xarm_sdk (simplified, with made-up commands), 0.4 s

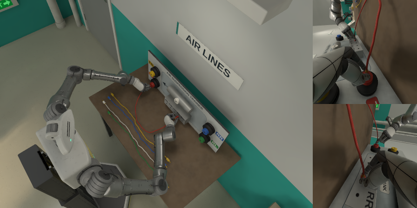R 761 -49 863, 87 5 -49, -6 100 0, 2, tips 16 36 134, 18 59 136, 7 49 68, -11 47 60. L 762 283 874, 83 -7 -55, 8 100 1, 1, tips 16 -37 133, 17 -61 137, 7 -48 67, -11 -47 60. Base. Camera 132 -602 2493, 31 39 -87, 80 -60 1
right.set_servo_cartesian([760.9, -49.3, 863.4, -179.9, 60.5, -176.4])
right.set_gripper_position(14)
right.move_thumb(16.2, 36.1, 133.7)
right.move_index(17.5, 59.2, 136.3)
right.move_middle(7.0, 48.8, 67.7)
right.move_ring(-11.0, 46.6, 60.2)
left.set_servo_cartesian([761.9, 283.1, 873.7, 179.4, 56.4, 174.8])
left.set_gripper_position(9)
left.move_thumb(16.4, -37.1, 133.3)
left.move_index(17.2, -60.5, 136.6)
left.move_middle(7.2, -48.5, 67.4)
left.move_ring(-11.1, -46.9, 60.3)
base.move(0.0, 0.0, 0.0)

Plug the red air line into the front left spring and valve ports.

right.set_servo_cartesian([767.5, -51.3, 863.1, -179.7, 60.9, -176.2])
right.set_gripper_position(0)
right.move_thumb(21.2, 73.1, 115.7)
right.move_index(26.6, 19.4, 112.4)
right.move_middle(7.0, 48.7, 66.9)
right.move_ring(-11.0, 46.6, 60.5)
left.set_servo_cartesian([761.5, 282.6, 874.1, 179.6, 56.5, 174.9])
left.set_gripper_position(0)
left.move_thumb(21.4, -73.1, 115.3)
left.move_index(26.3, -19.5, 112.6)
left.move_middle(7.1, -48.4, 67.4)
base.move(0.4, 0.0, 0.0)
